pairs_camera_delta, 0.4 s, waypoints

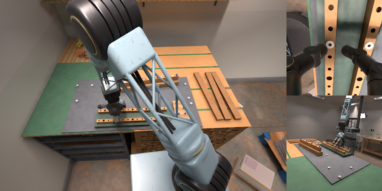R -171 144 945, -1 60 80, -4 -80 60, 25, tips 0 -25 176, 30 116 164, 0 23 178, -30 116 164. Camera 939, 0 -60 -80

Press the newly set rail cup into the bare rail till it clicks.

position x=-2 y=-11 z=+16 rotation rx=-0.1 ry=+0.1 rz=+0.0 grip=+1 thumb thumb_x=+0 thumb_y=-1 thumb_z=+0 index index_x=+0 index_y=+8 index_z=-6 middle middle_x=+0 middle_y=+0 middle_z=+0 ring ring_x=+0 ring_y=+8 ring_z=-7
